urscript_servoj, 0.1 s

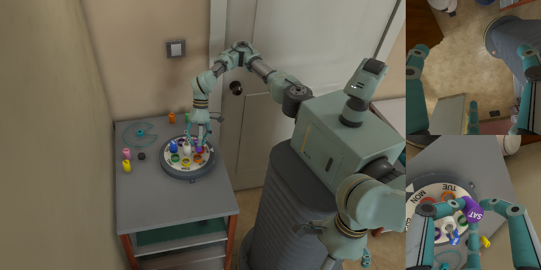R joints 84 91 -85 125 123 -74 39, 372 -357 982, 25 41 -88, 93 15 33, 27, tips 0 -23 145, 17 10 144, -18 10 145. L joints -14 130 41 115 -82 110 -80, 337 301 1220, 0 0 -100, 0 -100 0, 142, tips 0 82 147, 71 -41 147, -71 -41 147. Torso joints 373. Base. Camera 725 472 1930, -29 -64 -71, -91 41 0
servoj([1.4594, 1.5900, -1.4806, 2.1829, 2.1430, -1.2983, 0.6745]) # right
rq_move(207) # right
set_thumb([0.000, -0.023, 0.145]) # right
set_index([0.017, 0.010, 0.144]) # right
set_middle([-0.018, 0.010, 0.145]) # right
servoj([-0.2494, 2.2670, 0.7229, 2.0120, -1.4280, 1.9251, -1.4009]) # left
rq_move(0) # left
set_thumb([0.000, 0.082, 0.147]) # left
set_index([0.071, -0.041, 0.147]) # left
set_middle([-0.071, -0.041, 0.147]) # left
set_torso([0.373])
set_base([0.000, 0.000, 0.0000])

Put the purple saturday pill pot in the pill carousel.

servoj([1.4942, 1.6444, -1.4042, 2.0379, 2.2576, -1.4558, 0.6773]) # right
rq_move(234) # right
set_thumb([0.000, -0.014, 0.141]) # right
set_index([0.007, 0.005, 0.140]) # right
set_middle([-0.007, 0.001, 0.138]) # right
